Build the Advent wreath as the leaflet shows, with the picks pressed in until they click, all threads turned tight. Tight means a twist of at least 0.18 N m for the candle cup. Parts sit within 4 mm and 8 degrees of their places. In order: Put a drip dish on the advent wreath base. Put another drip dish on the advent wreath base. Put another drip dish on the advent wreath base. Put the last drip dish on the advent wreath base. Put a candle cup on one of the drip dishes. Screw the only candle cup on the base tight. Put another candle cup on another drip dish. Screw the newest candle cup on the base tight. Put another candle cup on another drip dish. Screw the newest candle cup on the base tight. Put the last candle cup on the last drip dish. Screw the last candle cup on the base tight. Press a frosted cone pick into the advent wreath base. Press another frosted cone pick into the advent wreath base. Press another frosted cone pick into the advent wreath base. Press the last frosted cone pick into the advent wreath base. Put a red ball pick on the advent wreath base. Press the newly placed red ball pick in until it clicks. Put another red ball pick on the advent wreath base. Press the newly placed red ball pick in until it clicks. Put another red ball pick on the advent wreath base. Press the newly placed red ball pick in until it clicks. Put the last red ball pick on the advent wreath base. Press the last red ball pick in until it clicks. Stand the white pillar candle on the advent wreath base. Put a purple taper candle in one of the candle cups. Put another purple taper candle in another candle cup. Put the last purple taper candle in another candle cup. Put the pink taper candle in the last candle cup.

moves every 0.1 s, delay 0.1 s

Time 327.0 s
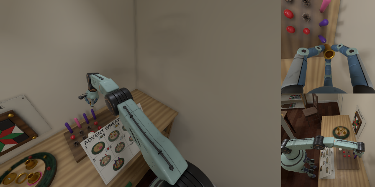C537 R402644409468595504460483590023t500481646i516509645m482511647e478576340

R482496458499483498500
R483499460500484499500
R487506471500490500500
R492510483499496500500
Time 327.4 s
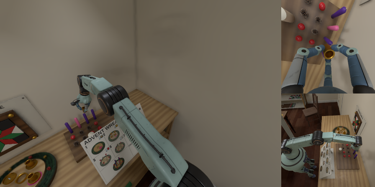C537 R394644390470595496439484578023t500481646i516509645m482511647e473568332

R497507494
hold
R501500500500500500500
hold
hold
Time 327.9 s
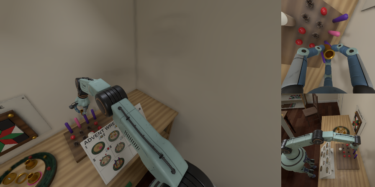C537 R393646389470595495438485577023t500481646i516509645m482511647e473568332

hold
B500502500
Ri481492491m521484486 B500505500
B500509500
B500513500
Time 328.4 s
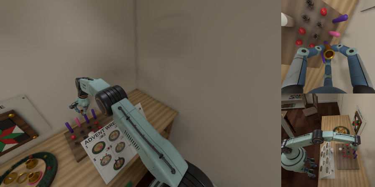C537 R393646389470595495438485577023t500481646i516509646m481510647e472568331

B500516500
B500519500
B500523500
B500526500
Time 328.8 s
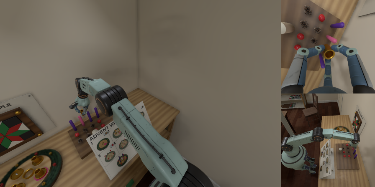C537 R393646389470595495438485577023t500481646i516509646m481510647e473568332

B500528500
R499499499 B500530499
B500533499
B500534500
